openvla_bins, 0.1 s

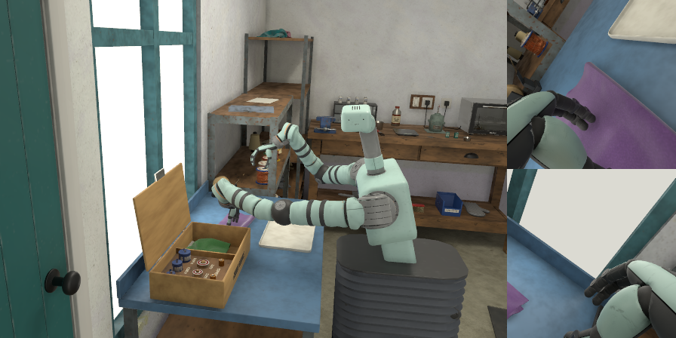R 29 -18 2007, -23 97 5, -97 -23 10, 43, tips 13 12 105, 18 67 105, 3 67 105. L -88 225 1836, -10 95 30, -33 26 -91, 63, tips 13 -2 105, 18 -78 106, 3 -78 105. Base. Camera 758, 3 -96 -28

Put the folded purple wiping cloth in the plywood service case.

128 128 128 128 128 128 138 128 128 128 128 128 128 128 128 128 128 130 128 128 128 128 202 128 128 128 128 128 128 128 128 128 128 128 128
